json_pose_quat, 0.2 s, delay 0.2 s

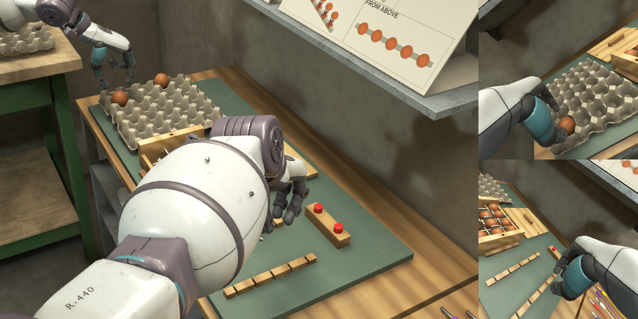R 717 -382 174, 0 0 -100, 96 29 0, 19, tips 21 38 153, 30 78 155, 6 77 155. L 731 334 124, 0 0 -100, -99 10 -1, 25, tips 21 -27 153, 22 -90 155, 9 -54 93. Base. Camera 258 -919 801, 47 66 -58, 83 -56 2
{"right": {"position": [0.717, -0.382, 0.174], "rotation": [0.003, 0.594, 0.804, -0.001], "gripper": 0.019, "thumb": [0.021, 0.038, 0.153], "index": [0.030, 0.078, 0.155], "middle": [0.006, 0.077, 0.155]}, "left": {"position": [0.731, 0.334, 0.124], "rotation": [0.001, -0.670, 0.742, -0.003], "gripper": 0.025, "thumb": [0.021, -0.027, 0.153], "index": [0.022, -0.090, 0.155], "middle": [0.009, -0.054, 0.093]}, "base": [0.000, 0.000, 0.000]}

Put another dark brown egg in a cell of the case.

{"right": {"position": [0.718, -0.383, 0.174]}, "left": {"position": [0.732, 0.335, 0.118], "rotation": [0.001, -0.670, 0.742, -0.001], "thumb": [0.021, -0.026, 0.153], "index": [0.022, -0.089, 0.155]}}
